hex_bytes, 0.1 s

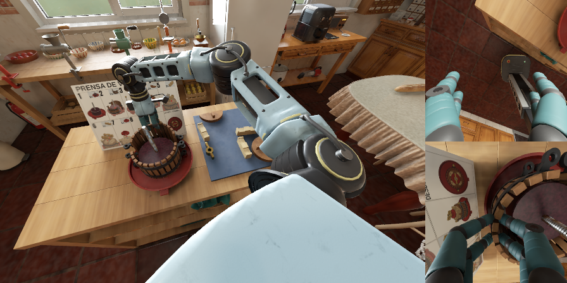R -247 425 414, 1 100 -5, 27 -5 -96, 4, tips 19 -10 130, 19 10 130, -19 10 131, -19 -10 131. L -411 240 -91, 0 100 0, 72 0 69, 112, tips 19 66 131, 19 -66 131, -19 -66 131, -19 66 131. Base. Head -44 52. Camera 584, 0 79 61, 100 0 0

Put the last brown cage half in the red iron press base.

7F88008327E57FC7FCFFF800800800800800800800800800800800800800800800800800800000800800800800800800800800800800800800800800800800800
